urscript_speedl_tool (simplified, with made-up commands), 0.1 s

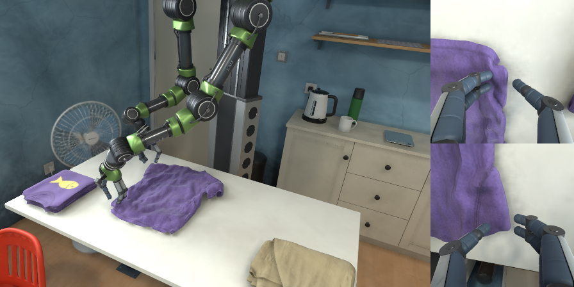R -267 745 1354, 11 99 -2, -97 11 23, 39, tips 0 -29 145, 12 28 147, -12 27 146. L -353 757 1043, 8 100 -3, -90 8 42, 35, tips 0 27 146, 12 -25 147, -12 -26 146. Base. Camera 798, 3 42 91, 100 -7 0

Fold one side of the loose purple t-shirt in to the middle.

right: speedl(in_tool([-0.002, 0.001, 0.028, 0.00, 0.00, 0.00]), a=5)
right: rq_move(176)
right: set_thumb([0.000, 0.000, 0.000])
right: set_index([0.000, 0.000, 0.000])
right: set_middle([0.000, 0.000, 0.000])
left: speedl(in_tool([0.008, -0.001, 0.023, 0.00, 0.00, 0.00]), a=5)
left: rq_move(183)
left: set_thumb([0.000, 0.000, 0.000])
left: set_index([0.000, 0.000, 0.000])
left: set_middle([0.000, 0.000, 0.000])
set_base([0.000, 0.000, 0.00])
